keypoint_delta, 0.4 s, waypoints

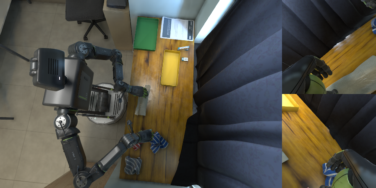R 26 1031 -71, -1 100 0, 98 1 18, 46, tips 15 16 124, 21 77 125, 4 77 125, -13 78 122, -28 79 109. L 9 1100 202, 39 92 -8, -89 40 20, 36, tips 15 -21 125, 21 -71 125, 4 -72 125, -13 -71 122, -28 -74 109. Base. Camera 1922, 0 98 20, 100 0 0

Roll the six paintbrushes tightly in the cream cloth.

R510490472504500501496500499t500500500i500500500m500500500r500500500l500500500 L486533489538488491518484497t500492499i500504500m500502500r500501500l500502500 B501500500
